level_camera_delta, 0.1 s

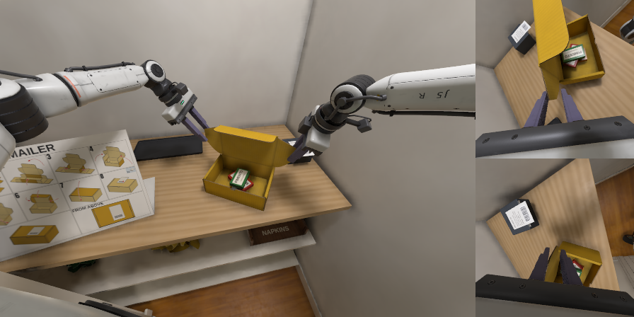R 189 348 418, -15 91 38, -34 31 -89, 28. L -126 344 538, 49 87 12, -34 31 -89, 34. Base. Head 14 41. Camera 1372, 0 66 75, 100 0 0

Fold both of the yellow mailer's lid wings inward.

R497501491500500500494 L497501491500500500494 B500500500
